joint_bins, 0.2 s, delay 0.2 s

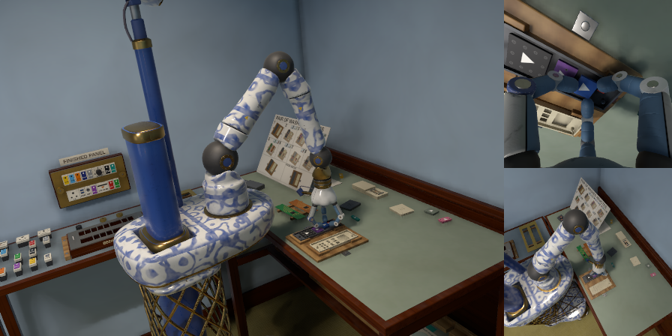R joints 5 39 -14 132 40 14 -49, 373 -105 25, 0 0 -100, 99 -11 0, 28, tips 0 -22 132, 19 11 132, -19 10 132. Torso joints 584. Base. Camera -507 -1152 760, 48 81 -34, 83 -54 -13

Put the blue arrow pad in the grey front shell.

129 129 129 127 128 127 128 22 128 128 128 128 128 128 128 128 128 128 128 128 128
